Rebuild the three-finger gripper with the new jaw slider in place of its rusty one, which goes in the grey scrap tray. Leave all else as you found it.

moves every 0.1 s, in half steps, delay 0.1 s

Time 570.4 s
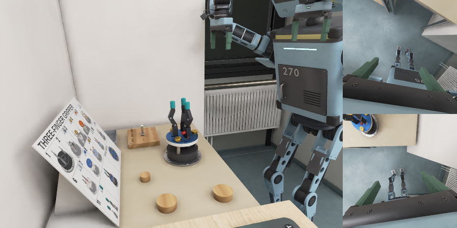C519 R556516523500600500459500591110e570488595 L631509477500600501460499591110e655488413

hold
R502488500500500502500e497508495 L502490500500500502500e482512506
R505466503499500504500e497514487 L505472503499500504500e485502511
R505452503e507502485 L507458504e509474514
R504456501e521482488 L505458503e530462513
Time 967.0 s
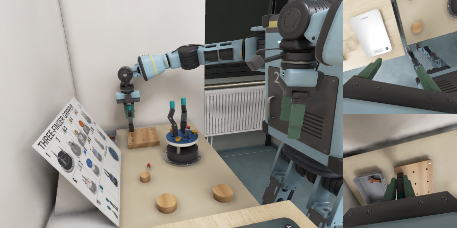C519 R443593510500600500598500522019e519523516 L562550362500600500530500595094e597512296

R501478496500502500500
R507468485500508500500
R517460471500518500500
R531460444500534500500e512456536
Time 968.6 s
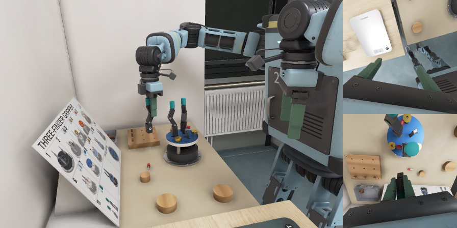C519 R482568444499600500536500407019e519498511 L562550362499600500530500595094e597512296

R573462414500564500500
R584458429500566500500
R594456450498568500500
R600460476498566500500e516450493
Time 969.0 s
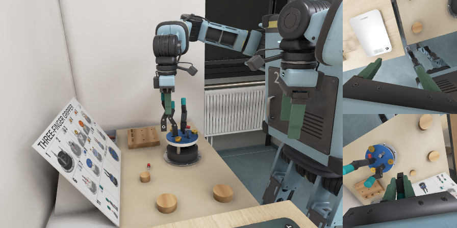C519 R500560429499600500488500401019e519490503 L562550362500600500530500595094e597512296

R597466499498562498500e521450509
R575478523498560498500
R547492544500558498500
R513514558500552498500
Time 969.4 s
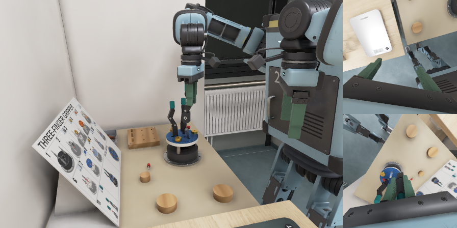C519 R516555431499600500451499413019e523482505 L562550362499600500530500595094e598511297

R490528563500544500500
R482540551500532500500
R489542532500518500500
R494536515500508500500
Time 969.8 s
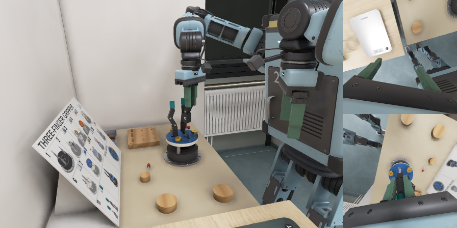C519 R514563443499600500427500431019e524485517 L562550362500600500530500595094e597512297

R497522503
R500510500
hold
R500500500
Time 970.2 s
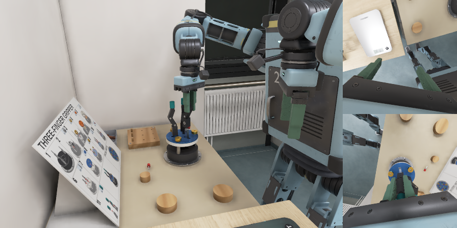C519 R514566444499600500426499432019e524486517 L562550362500600500530500595094e597512296

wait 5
R500502500
R500504500502502500500
R500504498
R500504498502500500500
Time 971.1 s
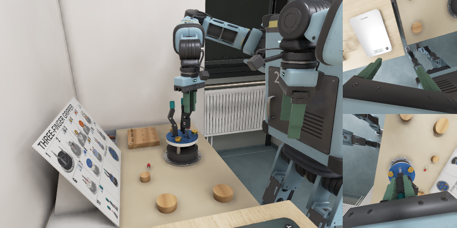C519 R514566444499600500426500433019e524487517 L562550362500600500530500595094e597512297

R500506498
R500510500
R500512500
R502512500
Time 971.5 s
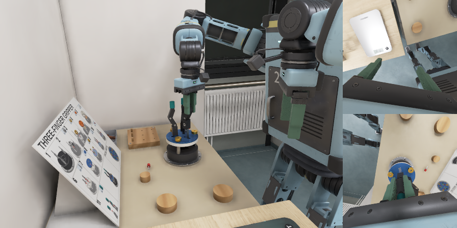C519 R514568444499600501426500433019e523487515 L562550362500600500530500595094e597512297

R502510500
R500510500
R500512500
R500512500
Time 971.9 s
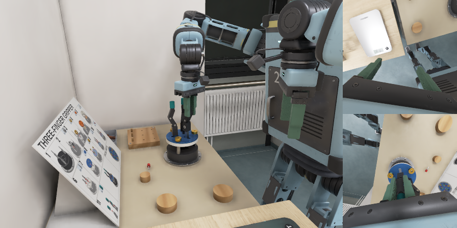C519 R514570444499600501426500433019e522489515 L562550362500600500530500595094e597512297

R500510500
R500510500e497498493
R500512500
R500512500
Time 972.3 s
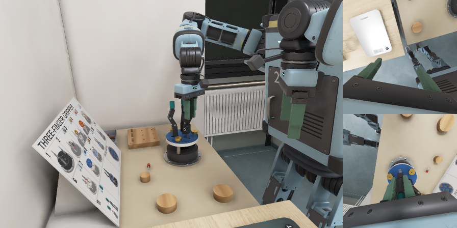C519 R514573444499600501426500433019e522489514 L562550362500600500530500595094e597512296

R500508500
R500510500
R500510500
hold
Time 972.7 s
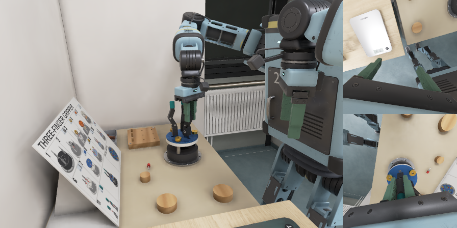C519 R514575444499600501426500433019e521490514 L562550362499600500530500595094e597512296

hold
hold
R500500500
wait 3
R500500500500500500515
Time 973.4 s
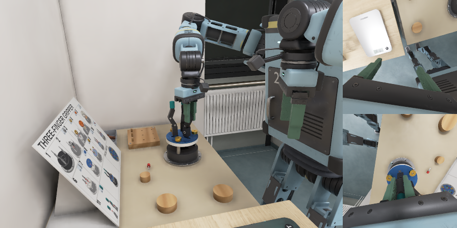C519 R514575443499600501426500433019e521490514 L562550362500600500530500595094e597512296

hold
hold
hold
R500496500
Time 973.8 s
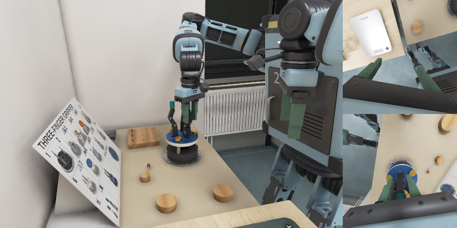C519 R514575443499600501426500433034e521490514 L562550362500600500530500595094e597512296

R500484500
R500464500
R500432498
R501404486498502500500
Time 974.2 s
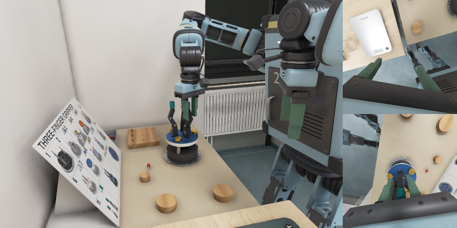C519 R514570443499600501426500433034e522488515 L562550362500600500530500595094e597512296

R502394466494506499500
R501394443490510498500e513454472
R496398427488512497500e509456459
R488404419486514497500e504468454
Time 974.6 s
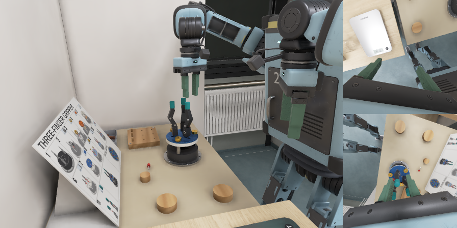C519 R514544432500600495422497438034e526477511 L562550362500600500530500595094e597512296

R471412422483516494500e502478453
R444426430481516494504
R414448447481516496500
R391478465483516494500
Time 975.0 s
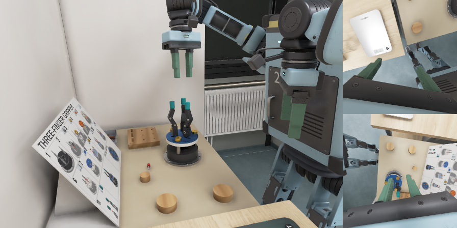C519 R502528417502598482415492448038e525475501 L562550362500600500530500595094e597512296

R382506485483516494500
R389536501481518494500
R412572515481518494500
R438598527481518494500
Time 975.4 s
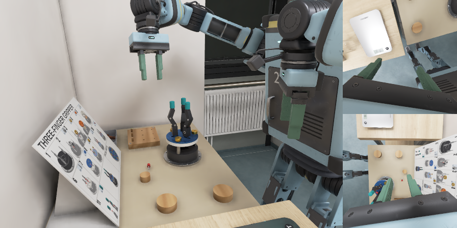C519 R480535416505595468408492461038e520486498 L562550362500600500530500595094e597512296

R466612533483516494500
R483618537485514494500
R493620537485512493500
R495620538485512493500
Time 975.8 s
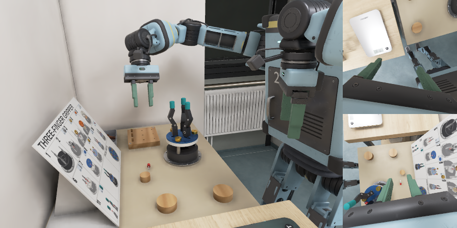C519 R475559423506590456404493472038e518501509 L562550362499600500530500595094e597512296

R496618536487512493500
R494616536487512493500e503564533
R496618536486512491500e506568528
R496616536488512491500
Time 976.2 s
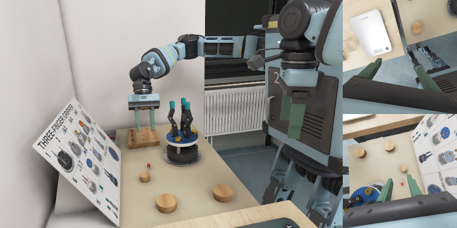C519 R474582430507585448402496480038e518512515 L562550362500600500530500595094e597512296

R496604528489510493500 L500498500
R497596520493506494500
R499580512497504497500
R499560506498502500500
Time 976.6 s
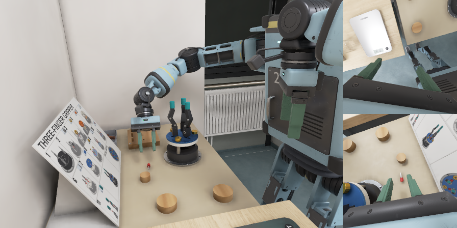C519 R473606436508581442401500486038e520529517 L562550362500600500530500595094e597512296

R500540502
R500522500
hold
R500502500
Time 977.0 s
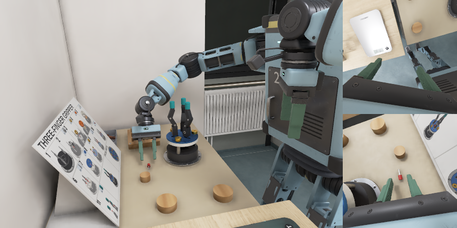C519 R473611436508581441401500487038e520533516 L562550362499600500530500595094e597512296

hold
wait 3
R502496500
hold
R500498500
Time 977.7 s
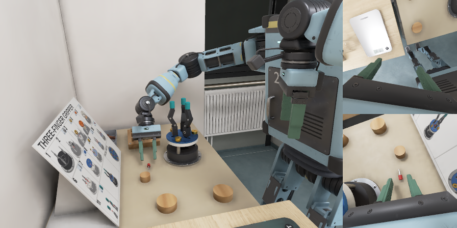C519 R473611436508581441401500487038e520532516 L562550362500600500530500595094e597512296

hold
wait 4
R501508494
R501516488
R502520484
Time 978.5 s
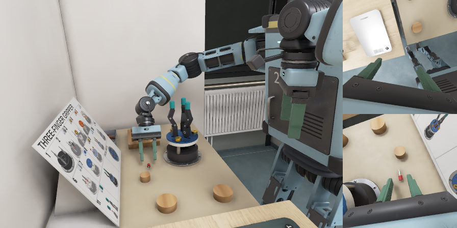C519 R474613435508581441401500486038e520534514 L562550362500600500530500595094e597512296

R499520485
R500516490
R498510498
R500508500
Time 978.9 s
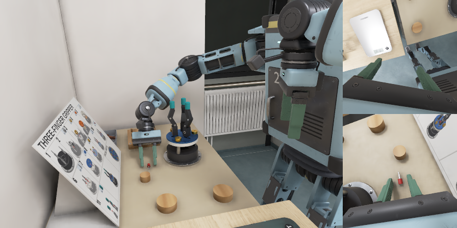C519 R473616433508581441401500487038e520536512 L562550362500600500530500595094e597512296

R500508500
hold
hold
hold
hold
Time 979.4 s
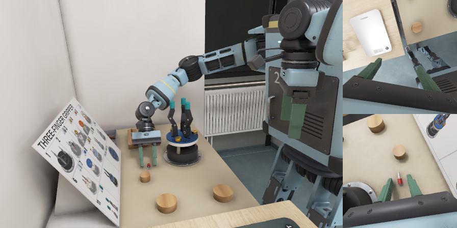C519 R473616433508580441401500487038e520536512 L562550362500600500530500595094e597512296

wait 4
R502506500500496502462
hold
hold
hold
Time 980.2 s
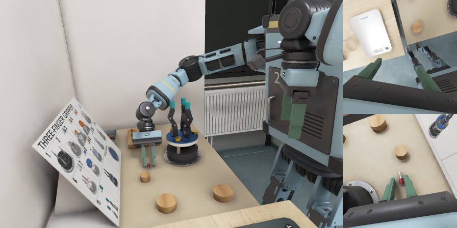C519 R474616433509580441401500485011e520536512 L563550362499600500530500595094e597512296

hold
hold
R500504500
R500492500502498500500
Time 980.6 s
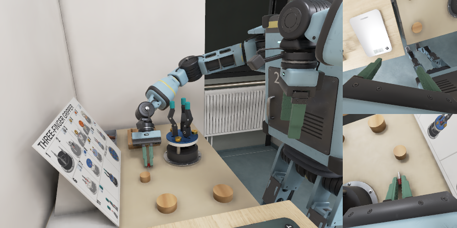C519 R474616433508580441401499485011e520536512 L562550362500600500530500595094e597512296

R500476500505494503500
R502454502512476511500
R505440505521456517500
R509438506528438521500
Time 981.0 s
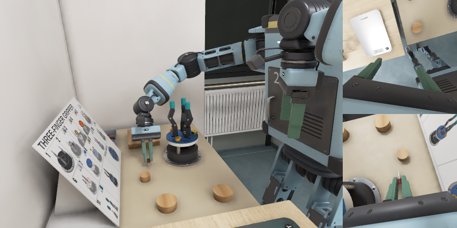C519 R474608433511586450406494468011e518529511 L562550362499600500530500595094e597512296

R508442508532426522500
R514448509533418518500
R521450507533414510500
R531456507530412503500
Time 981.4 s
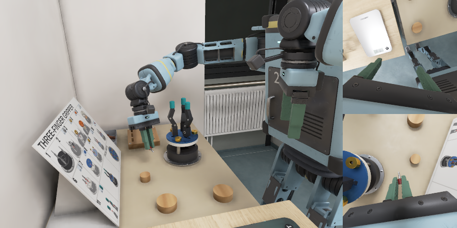C519 R476597435519595477435494424011e515520504 L562550362500600500530500595094e597512296

R538458505528412496500
R544462504525412487500e499472434
R549464503525414481500
R553466502522418474500
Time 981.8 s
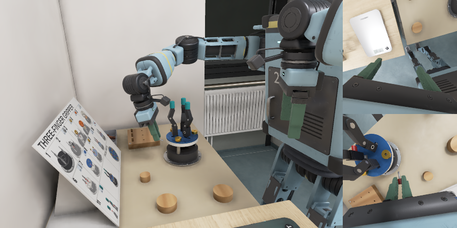C519 R486587436528595516503516401011e514512488 L562550362500600500530500595094e597512296

R553468502520422468500
R547472500518434467500
R539476501513448470500
R528484502510462476500
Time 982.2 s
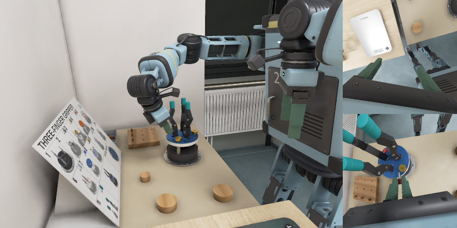C519 R495581436533585541550521416011e515512479 L562550362500600500530500595094e597512296

R521496505506474481500
R520516513505484489500
R518534519501492494500
R515534516
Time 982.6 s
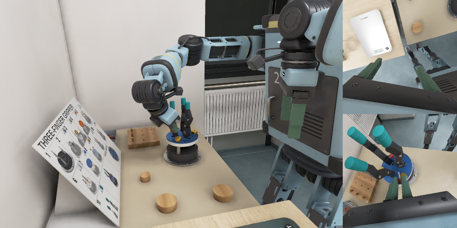C519 R501584439535579551567517428011e516514476 L562550362500600500530500595094e597512296

R508522510
R503510505
hold
hold
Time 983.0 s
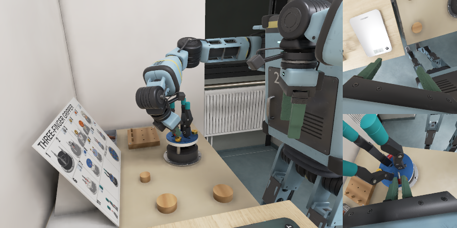C519 R502586440535579550567517427011e515515477 L562550362500600500530500595094e597512296

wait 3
R502500498
R507502497
R509504498
R511504498
R510502500
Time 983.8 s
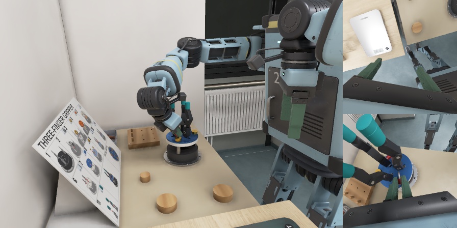C519 R503587440535579550567517427011e515516477 L562550362500600500530500595094e597512296

R507500504
R505500505
R505500505
R505500503
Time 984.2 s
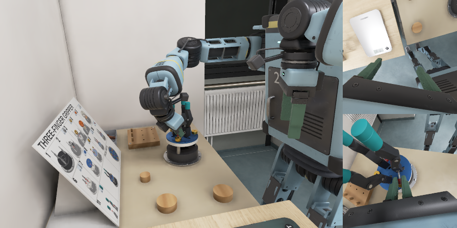C519 R505587441535579550567517427011e515515478 L562550362500600500530500595094e597512296

R503500503
R505500503
R505500505
R507500506
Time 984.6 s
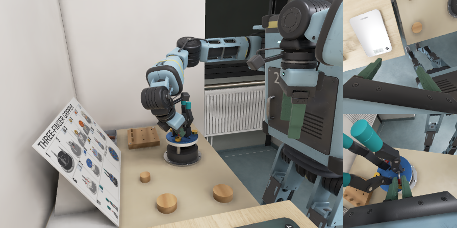C519 R505587441535579550567517427011e515515480 L562550362500600500530500595094e597512296

R508500508
R502500500500500500500
R500500500502500498500
hold
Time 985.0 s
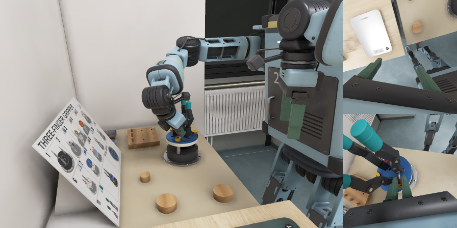C519 R505587441534580550566517427011e515514480 L562550362500600500530500595094e597512296

hold
hold
hold
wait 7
R495500497
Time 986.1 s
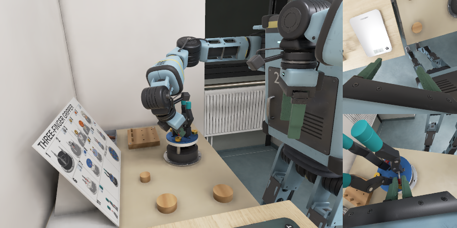C519 R505587441535579551566517427011e515515480 L562550362500600500530500595094e597512296

R490500491500500498500
R492500492
R495500497
hold
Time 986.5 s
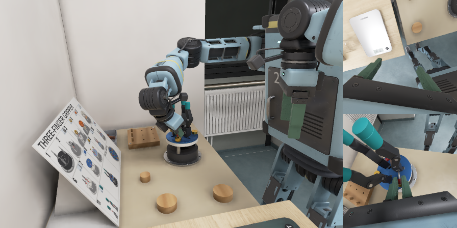C519 R504587440535579551567517427011e515516477 L562550362500600500530500595094e597512296

hold
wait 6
R500498498
R502498500
R505498503
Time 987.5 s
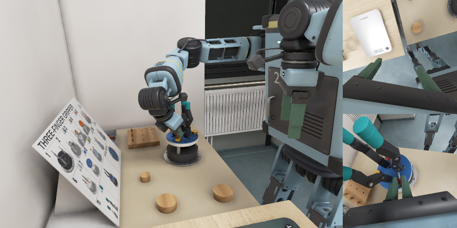C519 R504587440535579551567517427011e515516478 L562550362500600500530500595094e597512296

R507500506
R505500505
R503500505
R503500503
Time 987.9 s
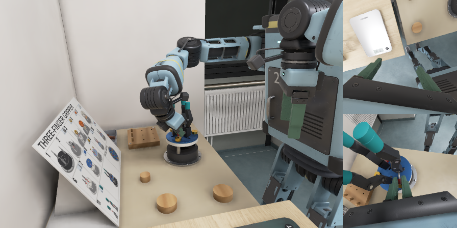C519 R505587441535579551567517427011e515515479 L562550362500600500530500595094e597512296

R505500503
R507500506
R507500506
R500500500500500500500
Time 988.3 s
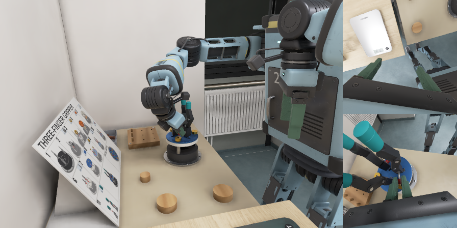C519 R505587441535579550567517427011e515515480 L562550362500600500530500595094e597512296

hold
hold
hold
hold
